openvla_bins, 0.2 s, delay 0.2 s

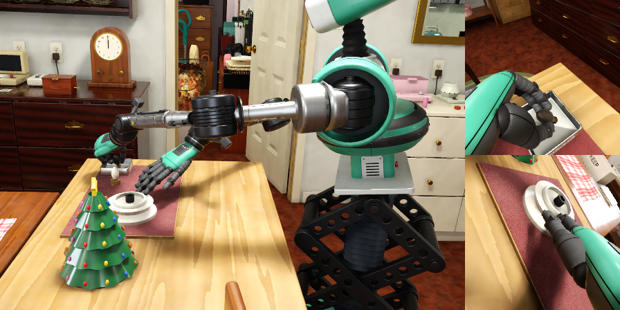R -159 102 1225, -14 92 37, -78 13 -61, 29, tips 56 104 74, 26 144 96, 4 153 102, -18 145 97, -40 123 85. L -358 12 1366, 8 62 78, 98 11 -19, 16, tips 14 -30 124, 23 -61 125, 6 -63 125, -10 -43 56, -22 -42 50. Base. Camera 545, 4 -94 -34

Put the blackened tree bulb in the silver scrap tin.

128 128 128 128 128 128 37 128 128 128 128 128 128 128 128 128 128 128 128 128 128 128 128 118 121 118 128 131 82 128 134 128 128 123 128 128 121 128 128 130 131 127 128 130 128 128 128
